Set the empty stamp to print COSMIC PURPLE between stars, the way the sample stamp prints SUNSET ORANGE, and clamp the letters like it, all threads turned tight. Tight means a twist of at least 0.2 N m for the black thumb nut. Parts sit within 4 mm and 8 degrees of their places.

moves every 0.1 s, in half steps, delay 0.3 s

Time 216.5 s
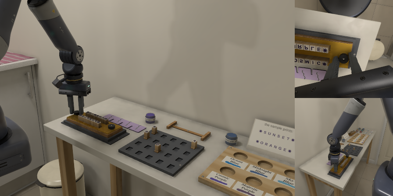C521 R431613505500600499402500520028e413479470

R501500498500414500500
R498498499500394500500
R499498497500390500500
R501498498500390500500
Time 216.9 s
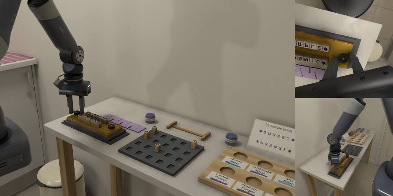C521 R431613506500600500401500513033e413479470

R501500498500392500500
R501500498500390500500
R499498497500392500500
R499498497500390500500
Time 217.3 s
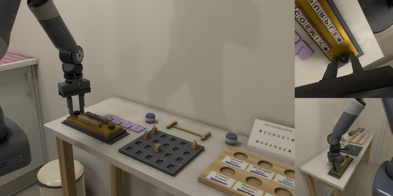C521 R431613505500600500426500432033e413479470

R498498499500390500500
R500500500499390502500
R501500498500392500500
R501500498500390500500
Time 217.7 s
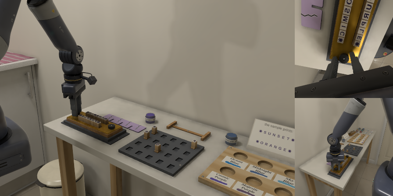C521 R431613505500600500498500400033e413479470

R499498497500390500500
R499498497500390500500
R499498497500392500500
R501498498500390500500
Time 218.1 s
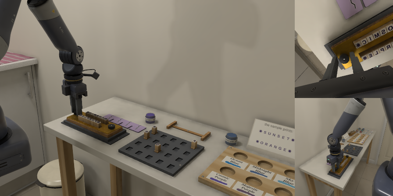C521 R431613506500600500572500431033e413479470

R500500500500390500500
R500500500500390500500
R499500497500390500500
R499498497500390500500
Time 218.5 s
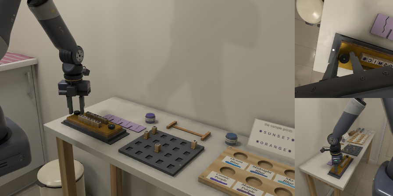C521 R431613505500600500600500505033e413479470

R501498498500390500500
R501498498501392498500
R501500498501392498500
R498498499500390500500
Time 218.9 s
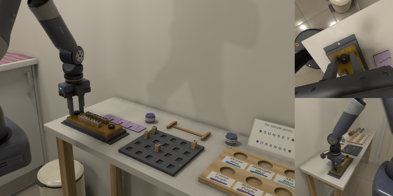C521 R431613505499600500564500577033e413479470

R498498499500390500500
R501498498500392500500
R501500498500398500500
R499500497500434500500
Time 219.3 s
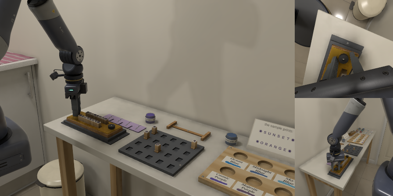C521 R431613506500600500487500599033e413479470

hold
hold
hold
R501498498500502500487
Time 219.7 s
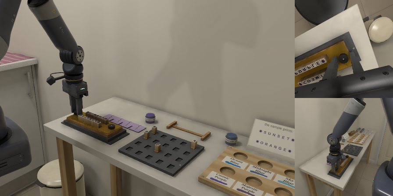C521 R431613506500600500430500572033e413479470

R501498498500506500500
R501500498500512500500
R498500499500524500500
R498500499500556500500
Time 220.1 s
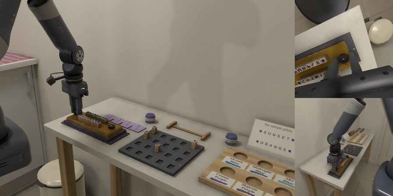C521 R431613505500600500427500569029e413479470

R498500499500590500500
R500500500500604500500
R500500500500602500500
R500500500501578498500
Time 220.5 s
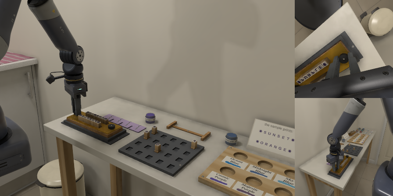C521 R431613505500600500453500588024e413479470

R498500499501550498500
R498500499502538501500
R500500500502536501500
R500500500500536500500
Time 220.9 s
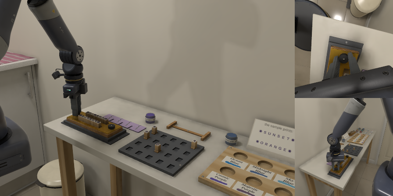C521 R431613505500600500512500599024e413479470

R500500500500540500500
R500500500500566500500
R500500500500592500500
R500500500500604500500
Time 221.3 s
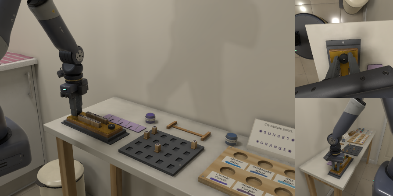C521 R431613505500600500539500592023e413479470

R501500498501608498500
R499500497501608498500
R499500497502606501500
R499500497502606501500
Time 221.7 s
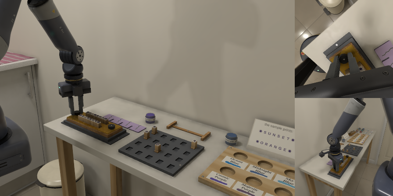C521 R431613506500600500590500543023e413479470

R498500499500604500500
R498500499500576500500
R498498499500550500500
R498498499502538501500
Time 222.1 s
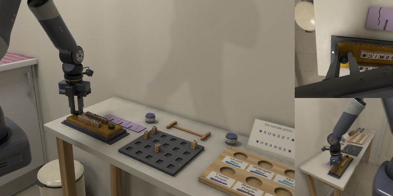C521 R431613506500600500594500466023e413479470

R498498499502536501500
R498498499500536500500
R498498499500540500500
R498500499500566500500
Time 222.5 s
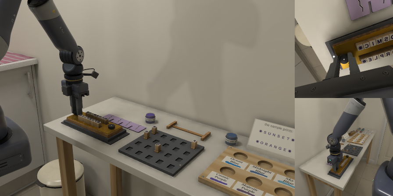C521 R431613505500600500576500435023e413479470

R498500499500592500500
R498500499500606500500
R498500499502608501500
R498500499502608501500
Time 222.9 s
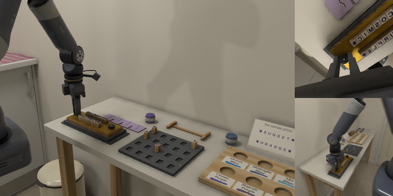C521 R431613505500600500548500413023e413479470

R497498501500606500500
R497498501500608500500
R497500501501608498500
R497498501503606499500
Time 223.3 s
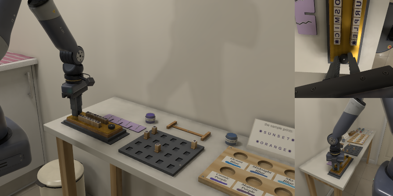C521 R431613505500600500462500408023e413479470

R497498501503606499500
R499498502502608501500
R499498502502598501500
R499498502500564500500
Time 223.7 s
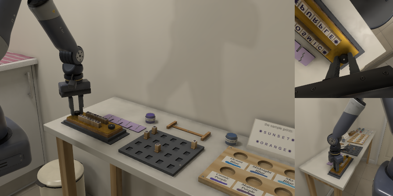C521 R431613505500600500407500463023e413479470

hold
R499498502503504499500
hold
hold
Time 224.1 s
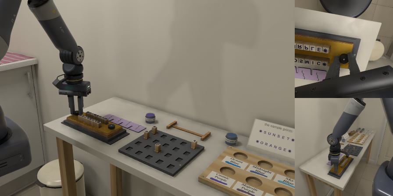C521 R431613505500600499402500519023e413479470

R498500499500500500500
hold
hold
hold
R500498500500498500510
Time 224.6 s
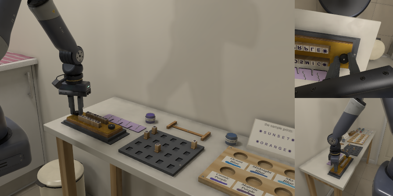C521 R431613505500600500402500521023e413479470

hold
hold
R499500497
R499500497502496501500
R501500498502462501500
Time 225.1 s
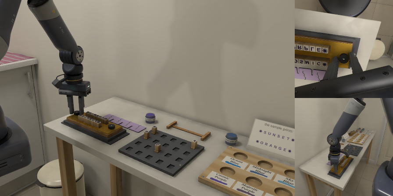C521 R431613505500600499402500521033e413479470

R500498500500420500500
R500498500500400500500
R500498500500394500500
R501498498500394500500
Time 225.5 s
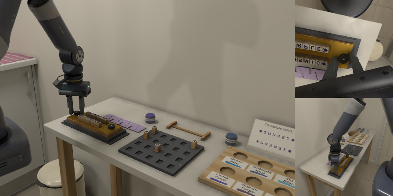C521 R431613505500600500401500516033e413479470

R499500497500392500500
R499500497500392500500
R499498497500390500500
R501498498500392500500
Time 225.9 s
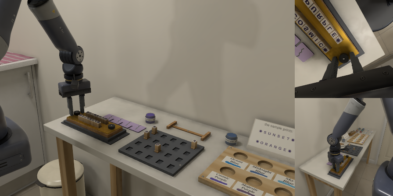C521 R431613506500600500422500437033e413479470

R501500498500392500500
R500500500500390500500
R498498499500390500500
R499498497500392500500
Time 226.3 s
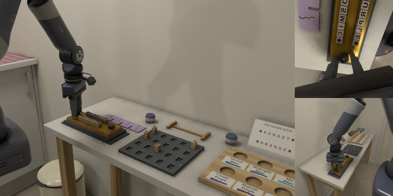C521 R431613505500600500492500400033e413479470

R499498497500392500500
R501500498498392499500
R501500498498392499500
R498500499500392500500
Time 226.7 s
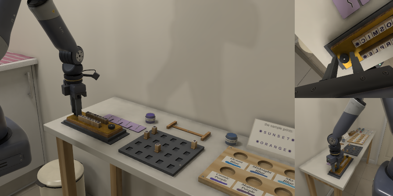C521 R431613506500600500567500426033e413479470

R499498497500392500500
R501498498500394500500
R501498498500394500500
R499500497500392500500
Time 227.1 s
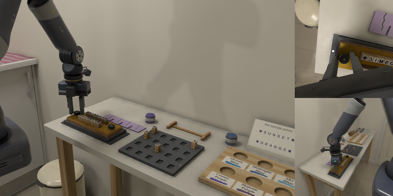C521 R431613506500600500600500498033e413479470

R499500497500394500500
R500498500500394500500
R500498500500394500500
R499498497500392500500
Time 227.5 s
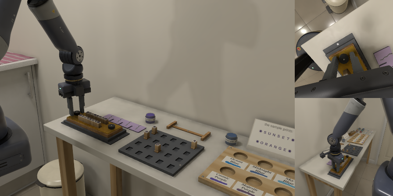C521 R431613505500600500571500571033e413479470

R499500497500392500500
R501500498500394500500
R501498498500396500500
R501498498500428500500
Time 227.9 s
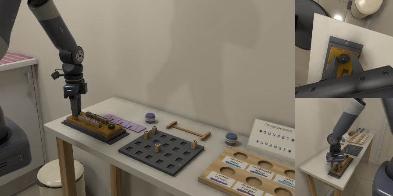C521 R431613506500600500497500600033e413479470

R500498500500472500500
hold
R499500497
R499500497501500498480
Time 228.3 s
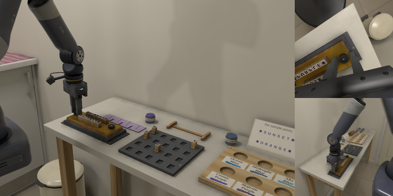C521 R431613505500600500434500575033e413479470

hold
hold
hold
R498498499500504500500
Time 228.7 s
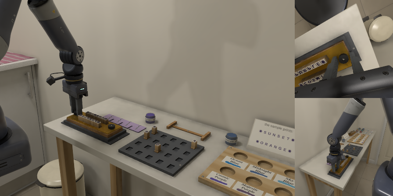C521 R431613506500600500432500573030e413479470

R498498499502534501500
R498498499502572501500
R498498499500592500500
R498498499500596500500
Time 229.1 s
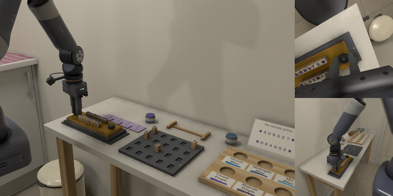C521 R431613505500600500433500574023e413479470

R498498499502596501500
R498498499502598501500
R500498500502598501500
R500498500500598500500
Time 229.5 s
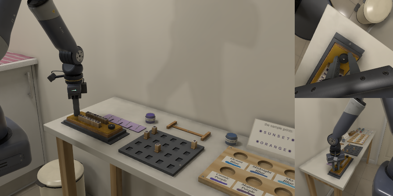C521 R431613505500600500487500599023e413479470

R500498500500598500500
R498498499502598501500
R498498499502596501500
R498498499500598500500
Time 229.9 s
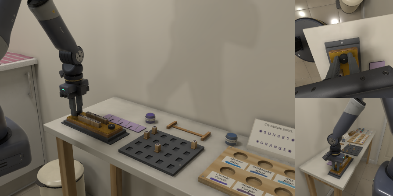C521 R431613505500600500556500583022e413479470

R498498499500598500500
R498498499502596501500
R498498499502582501500
R498498499500568500500
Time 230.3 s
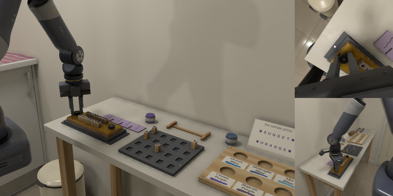C521 R431613505500600500597500524022e413479470

R498498499500562500500
R498498499501558498500
R498498499501558498500
R498498499500560500500
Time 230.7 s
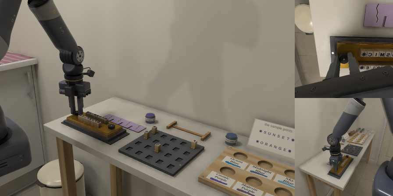C521 R431613505500600500593500462022e413479470

R498498499500560500500
R498498499500558500500
R498498499500558500500
R498498499500558500500
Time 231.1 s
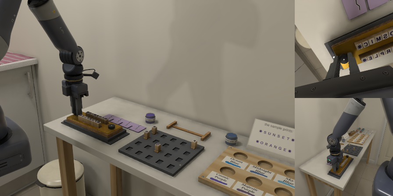C521 R431613505500600500567500426022e413479470

R498498499500558500500
R498498499500560500500
R498498499501560498500
R498498499501558498500
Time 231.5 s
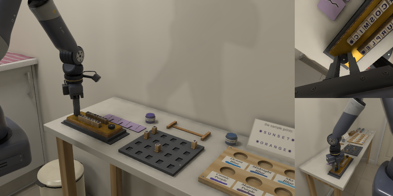C521 R431613505500600499530499405022e413479470

R498498499502548501500
R498498499502530501500
R501498498500492500500
hold
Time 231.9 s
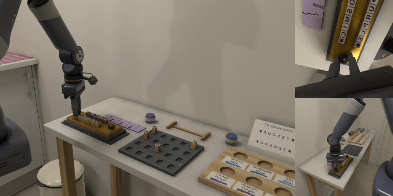C521 R431613505501600499487499401022e413479470

hold
hold
hold
R498498499500498500511
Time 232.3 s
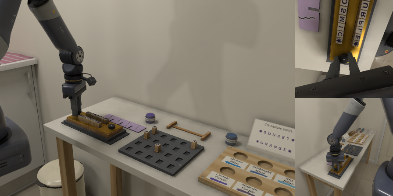C521 R431613505500600499483500402022e413479470

hold
hold
R501500498
R501494498
R501480498
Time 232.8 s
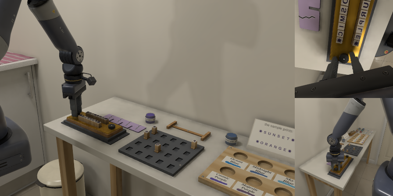C521 R431613505500600499483499401033e413479470

R499460497501500498527
R499436497
R499416497
R499410497
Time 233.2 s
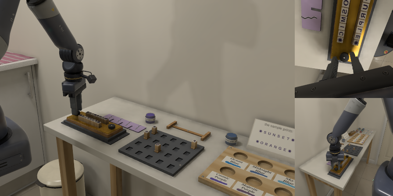C521 R431610505500600500484500401033e412478469

R501418498
R501438498
R499462497
R501484498
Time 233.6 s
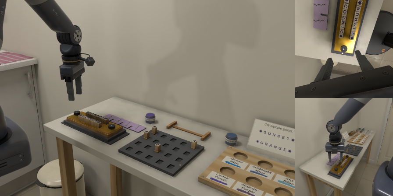C521 R431595505501600500484500401060e406470458

hold
R500500500
hold
hold
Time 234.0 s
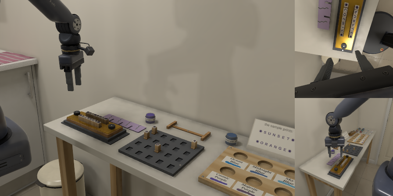C521 R431586505501600500484500401060e403467452

hold
R501500498
hold
R501500498
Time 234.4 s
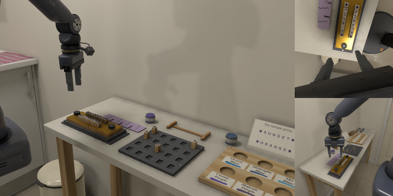C521 R431586505501600500484500401060e403467452

hold
hold
hold
hold
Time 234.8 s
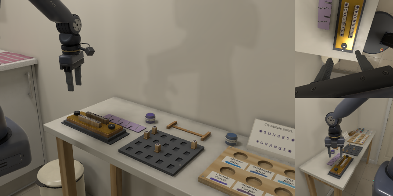C521 R431586505501600500484500401060e403467452

hold
hold
hold
hold
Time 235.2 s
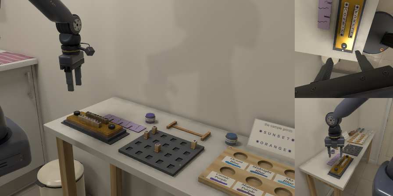C521 R431586505501600500484500401060e403467452

done
